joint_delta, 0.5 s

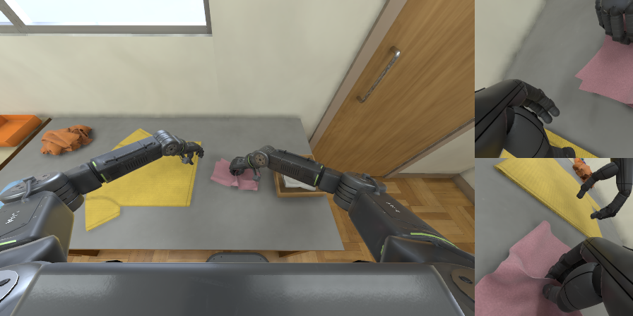R joints 48 25 -78 79 73 -39 -30, 495 4 799, 2 6 -100, 29 95 6, 0, tips 13 38 102, 17 49 105, 3 47 104, -10 44 103, -23 46 92. L joints 52 48 -74 92 58 -46 11, 540 189 852, -7 5 -100, -82 57 8, 40, tips 12 -13 104, 18 -66 105, 3 -66 105, -11 -65 102, -23 -67 92. Torso joints 785. Base. Head 0 54. Camera 127 1 1445, 58 0 -82, 0 -100 0

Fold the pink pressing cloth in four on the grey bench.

R523518499545491479541501t500506498i500491497m500499499r500500500l500499500 L499500500499500501500501t500500500i500500500m500500500r500500500l500500500 B500500500
